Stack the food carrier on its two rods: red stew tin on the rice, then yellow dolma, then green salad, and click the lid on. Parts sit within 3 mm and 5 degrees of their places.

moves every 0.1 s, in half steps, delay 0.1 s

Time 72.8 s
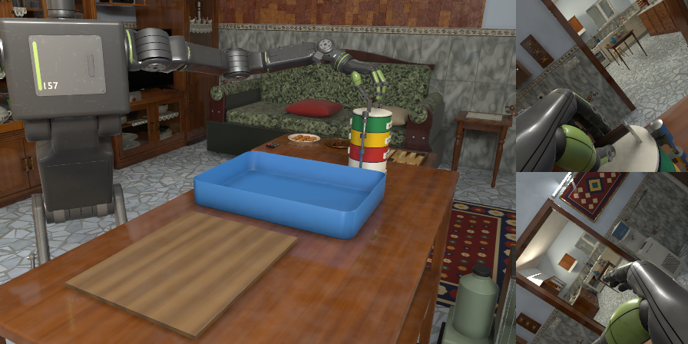C519 R383518426595486527526493404096t515488623i521606624m504606625r487607622l472604602e319589480 L585552586534590472428544554011t514467624i521441626m504442625r487444622l473446609e480533621

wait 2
Lt499491497i500505498m500502499r500501500
L497496499t501500500i500501500m500501500r500501500
L499488503t500502500i500498500m500498500r500498500l500498500
L501478504t500504500i500496500m500496500r500496500l500495500
L501472504t500509500i500490500m500489500r500488500l499486500
L499474503i500491500r500488500l500486500
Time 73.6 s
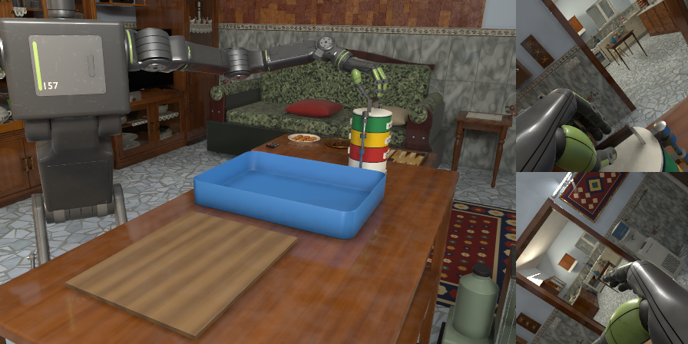C519 R383518426595486527526493404096t515488623i521606624m504606625r487607622l472604602e319589480 L585550587534590472428544554018t515472625i521438626m504439625r487441622l473442609e480533621

L498484501t500504500l500491500
Li500499500l500494500
Lt500499500
Lt500499500
hold
L497496499
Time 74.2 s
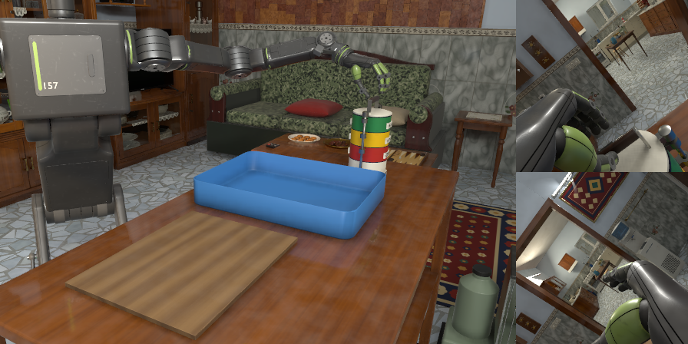C519 R383518426595486527526493404096t515488623i521606624m504606625r487607622l472604602e319589480 L585548587534590472428544554031t515476625i521431626m504430626r487430622l472428610e481531621

L497494499
hold
L497496497
hold
hold
hold
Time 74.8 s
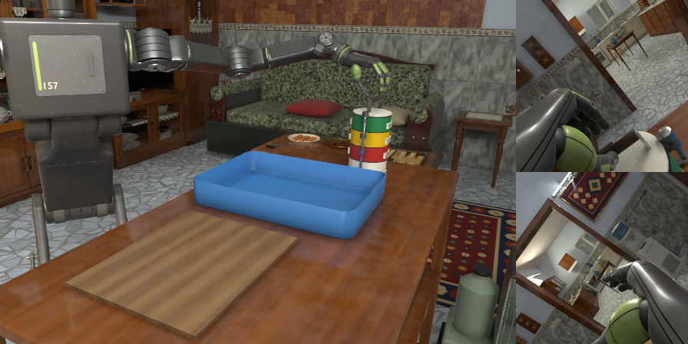C519 R383518426595486527526493404096t515488623i521606624m504606625r487607622l472604602e319589480 L585547587534590472428544554031t515476625i521431626m504430626r487430622l472428610e480531621

L499498498504498505500t500494500i500506500m500506500r500506500l500505500
L499498498509496512500
L500496496511494517500t500494500i500507500m500506500r500506500l500505500
L500496496514494518500t500495500i500507500m500506500r500506500l500506500
L500496496514494518500t500495500i500507500m500506500r500506500l500506500
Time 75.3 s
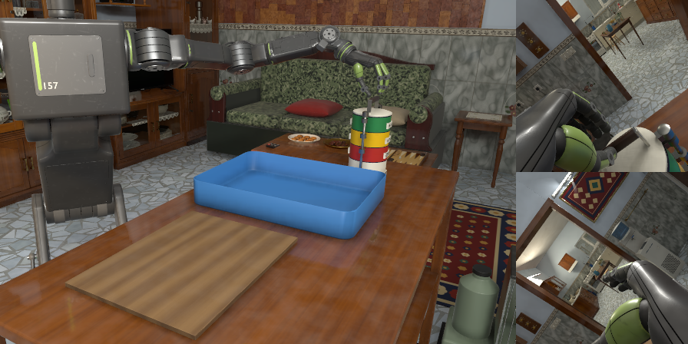C519 R383518426595486527526493404096t515488623i521606624m504606625r487607622l472604602e319589480 L585547587526594479423534554018t515470625i521438626m504437626r487437622l472433610e482528619

L500498496514494520500t500495500i500507500m500506500r500506500l501506500
L501498497514494520500t500495500i500507500m500506500r500506500l501506500
L501498497514494518500t500495499i500507499m500506499r500506500l500506500
L501496497514492518500t500495500m500506499r500506500l500506500
L500496496514492518500t500495500l500505499
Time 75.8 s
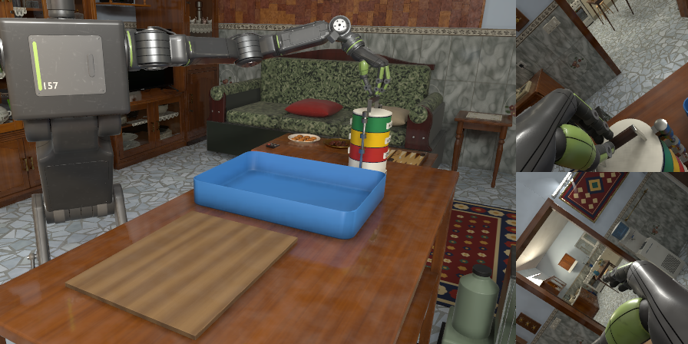C519 R383518426595486527526493404096t515488623i521606624m504606625r487607622l472604602e319589480 L586548587510599492416512552000t515463624i521449626m504446625r487446622l472443610e489521613

L499498496511494517500t500496500
L499500496510496513500t500496499i500502500
L497506499t502485494i500509497m500504498
L497510499t503473487i499516493m501507496
L497516503t502481492i499512495m500505498
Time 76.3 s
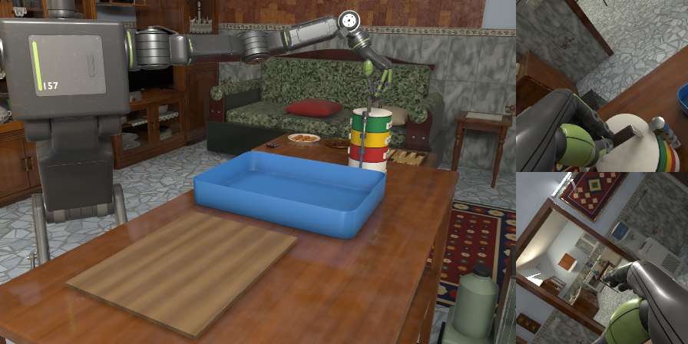C519 R383518426595486527526493404096t515488623i521606624m504606625r487607622l472604602e318589480 L586549587499600500413499549000t515457624i521449626m504451624r487449622l472447609e494518605

L495522504t502491497i499507497m500502500
L497528503501500502500t504481491i500513494m500504499
L498532505t506470483i498519490m501508497
Lt506469482i498520490
Lt505471485i498520491m501508498r500504500l500504500
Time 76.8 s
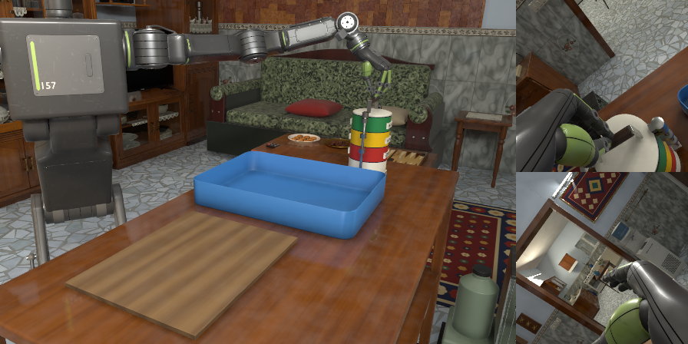C519 R382518426595486527526493404096t515488623i521606624m504606625r487607622l472604602e319589480 L585549586500600500413501549000t514455623i521449625m504450623r487449622l472447609e494518605

L500522504t504476488i498517492m500507498
L498508505501500504500t503481491i498514494m500505499
L496490506495502493500t503487494i498511495m500504500
L491474510487506484500t503492497i499507497m501502501r500498500l500499500
L485468510482508477500t503491497i501509497r500496500l500496500
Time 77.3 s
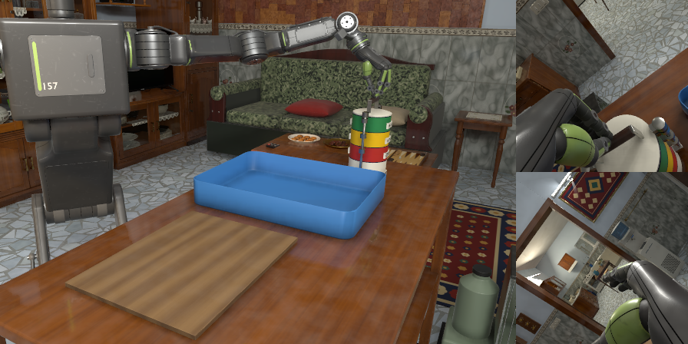C519 R384519426595487527526493404096t515488623i521606624m504606625r487607622l472604602e319589480 L586548587503600498414504550000t513455623i520449626m504451624r487453622l472451609e493519607

L482476509481508473500t503489496m501503499
L481486507483510472500t503487495i499510496
L483492507483510474500t503486494m500504498
L485494506482508477500t503485494i498510496
L488496507484506481500t503484493i498511495
